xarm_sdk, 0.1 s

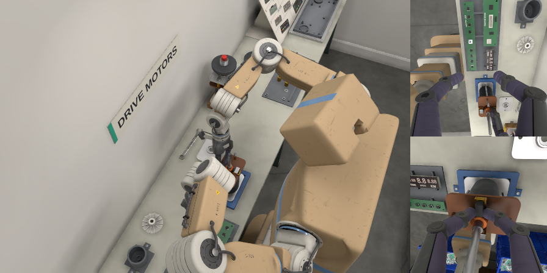R 352 -51 157, -14 15 -98, -2 -99 -15, 9, tips 0 -12 146, 0 14 146. L 296 219 316, 0 0 -100, 100 1 0, 46, tips 0 31 146, 0 -31 146. Base. Camera 59 588 1388, 28 -49 -83, -89 -45 -4
right.set_servo_cartesian([352.3, -50.9, 157.0, -171.3, 8.3, -0.1])
right.set_gripper_position(62)
right.move_thumb(0.0, -12.1, 146.2)
right.move_index(0.0, 13.7, 146.3)
left.set_servo_cartesian([295.8, 218.5, 316.3, -180.0, 0.1, 90.7])
left.set_gripper_position(310)
left.move_thumb(0.0, 31.5, 145.7)
left.move_index(0.0, -31.1, 146.4)
base.move(0.0, 0.0, 0.0)

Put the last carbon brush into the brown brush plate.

right.set_servo_cartesian([352.3, -50.9, 157.3, -171.3, 8.3, 0.0])
right.set_gripper_position(87)
right.move_thumb(0.0, -15.1, 146.2)
right.move_index(0.0, 16.7, 146.3)
left.set_servo_cartesian([295.8, 218.6, 316.4, -180.0, 0.2, 90.7])
left.set_gripper_position(311)
left.move_index(0.0, -31.2, 146.3)
